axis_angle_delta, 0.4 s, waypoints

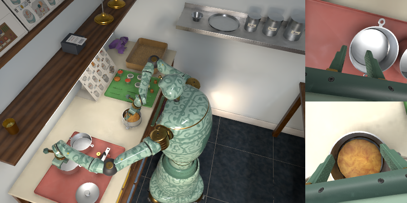R 452 -3 75, 43 5 -90, 12 -99 0, 98. L 590 566 120, 23 4 -97, 13 -99 -1, 40. Base. Camera -195 987 1556, 28 -60 -75, -89 -46 4

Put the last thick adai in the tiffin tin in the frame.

right position: -4.0 -0.5 4.6; rotation: -0.13 0.99 0.04 13.2; gripper: 9.0
left position: 0.0 0.0 0.0
base: 0.0 0.0 0.0
